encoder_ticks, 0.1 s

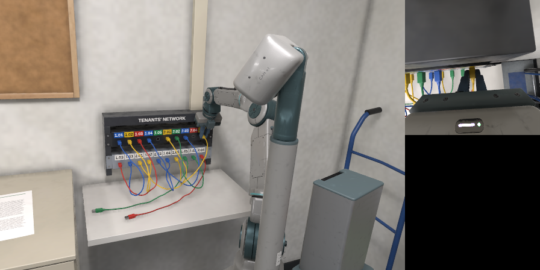R joints 50 30 41 74 -22 58 7, 652 -255 231, 42 -12 -90, -29 -96 -1, 13. Torso joints 373. Base. Camera -416 627 660, 74 -61 -30, -62 -78 5
2620,2389,2514,2885,1800,2705,2124,13,373,0,0,2048

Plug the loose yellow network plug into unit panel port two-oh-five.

2619,2394,2514,2878,1802,2713,2123,28,373,0,0,2048
